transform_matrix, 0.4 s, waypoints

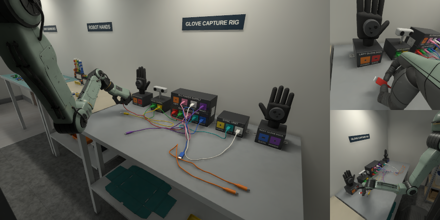R 615 266 54, 25 25 -93, 71 -70 0, 2, tips 23 40 130, 25 67 130, 8 55 75, -14 52 67. Base. Camera -70 -559 467, 74 53 -40, 59 -81 1
matrix: 0.656 0.711 0.253 0.615 0.664 -0.703 0.254 0.266 0.358 0.001 -0.934 0.054; gripper: 0.002; thumb: 0.023 0.040 0.130; index: 0.025 0.067 0.130; middle: 0.008 0.055 0.075; ring: -0.014 0.052 0.067
base: 0.000 0.000 0.000

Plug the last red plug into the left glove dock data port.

matrix: 0.656 0.711 0.252 0.615 0.664 -0.703 0.254 0.266 0.358 0.001 -0.934 0.054; gripper: 0.000; thumb: 0.024 0.053 0.122; index: 0.026 0.058 0.126; middle: 0.008 0.055 0.074; ring: -0.013 0.053 0.067
